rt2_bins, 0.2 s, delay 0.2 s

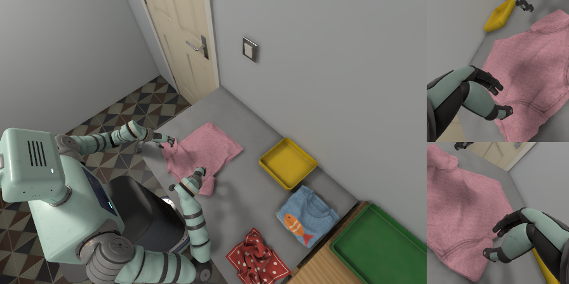R 432 -134 99, 0 -1 -100, 84 55 -1, 33, tips 12 17 104, 18 62 105, 4 62 105. L 407 117 99, 0 0 -100, -90 45 0, 33, tips 12 -17 105, 18 -62 105, 3 -62 105. Base. Camera 371 -455 983, 22 43 -88, 77 -63 -11

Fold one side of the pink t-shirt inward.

0 152 114 138 128 129 135 150 128 128 128 128 128 128 128 128 128 142 119 138 127 126 119 151 128 128 128 128 128 128 128 128 128 128 128 128
